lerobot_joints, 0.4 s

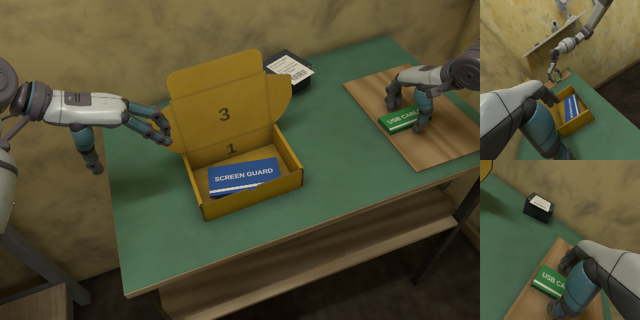R joints 57 48 -40 92 46 -62 22, 793 -331 33, 0 1 -100, 99 15 0, 75, tips 21 11 153, 30 105 155, 6 106 155. L joints 62 49 -25 89 100 -89 -58, 699 313 204, 2 -18 -98, -12 98 -18, 119, tips 22 14 151, 30 -129 154, 6 -130 154. Torso joints 510. Base. Camera 197 147 710, 64 -5 -77, -20 -97 -10
{"right_j1.pos": 56.8, "right_j2.pos": 47.7, "right_j3.pos": -40.0, "right_j4.pos": 92.5, "right_j5.pos": 45.6, "right_j6.pos": -61.8, "right_j7.pos": 21.6, "right_grip.pos": 63, "right_thumb_x.pos": 21.2, "right_thumb_y.pos": 10.6, "right_thumb_z.pos": 153.2, "right_index_x.pos": 30.2, "right_index_y.pos": 105.1, "right_index_z.pos": 154.5, "right_middle_x.pos": 5.9, "right_middle_y.pos": 106.0, "right_middle_z.pos": 154.5, "left_j1.pos": 61.8, "left_j2.pos": 48.6, "left_j3.pos": -25.2, "left_j4.pos": 89.3, "left_j5.pos": 100.1, "left_j6.pos": -88.6, "left_j7.pos": -57.7, "left_grip.pos": 100, "left_thumb_x.pos": 21.6, "left_thumb_y.pos": 13.9, "left_thumb_z.pos": 151.4, "left_index_x.pos": 29.6, "left_index_y.pos": -129.4, "left_index_z.pos": 153.6, "left_middle_x.pos": 5.8, "left_middle_y.pos": -130.3, "left_middle_z.pos": 154.4, "t1.pos": 510.0, "forward.pos": 0.0, "left.pos": 0.0, "turn_left.pos": 0.0}

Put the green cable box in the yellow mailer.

{"right_j1.pos": 56.6, "right_j2.pos": 47.7, "right_j3.pos": -40.0, "right_j4.pos": 92.3, "right_j5.pos": 45.4, "right_j6.pos": -61.4, "right_j7.pos": 21.5, "right_grip.pos": 61, "right_thumb_x.pos": 21.2, "right_thumb_y.pos": 12.6, "right_thumb_z.pos": 153.2, "right_index_x.pos": 30.2, "right_index_y.pos": 103.1, "right_index_z.pos": 154.5, "right_middle_x.pos": 5.9, "right_middle_y.pos": 104.0, "right_middle_z.pos": 154.5, "left_j1.pos": 61.8, "left_j2.pos": 48.6, "left_j3.pos": -25.2, "left_j4.pos": 89.3, "left_j5.pos": 100.1, "left_j6.pos": -88.6, "left_j7.pos": -57.6, "left_grip.pos": 100, "left_thumb_x.pos": 21.7, "left_thumb_y.pos": 14.0, "left_thumb_z.pos": 151.3, "left_index_x.pos": 30.2, "left_index_y.pos": -128.8, "left_index_z.pos": 153.8, "left_middle_x.pos": 6.3, "left_middle_y.pos": -129.8, "left_middle_z.pos": 154.1, "t1.pos": 509.9, "forward.pos": 0.0, "left.pos": 0.0, "turn_left.pos": 0.0}
